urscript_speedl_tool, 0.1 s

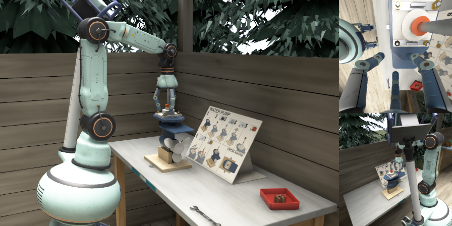R -11 284 1572, 0 100 -1, 100 0 -7, 56, tips 0 -37 153, 30 18 152, -30 18 152. Base. Camera 1313, 0 20 98, 100 0 0

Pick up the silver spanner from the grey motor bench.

speedl(in_tool([0.000, 0.000, 0.000, 0.00, 0.00, 0.00]), a=5)
rq_move(0)
set_thumb([0.000, -0.073, -0.025])
set_index([0.058, 0.032, -0.021])
set_middle([-0.056, 0.032, -0.023])
set_base([0.000, 0.000, 0.00])
